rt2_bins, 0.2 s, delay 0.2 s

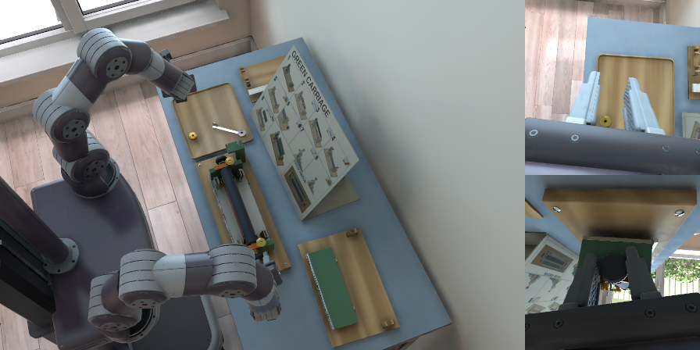R 399 -117 77, 18 71 -69, -97 0 -25, 33. L 346 433 196, 4 61 -80, 99 -10 -3, 31. Base. Camera 270 -590 1474, 14 45 -88, 94 -34 -2

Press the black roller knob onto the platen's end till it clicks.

0 128 132 127 128 128 128 254 128 127 129 128 128 128 171 128 128 128
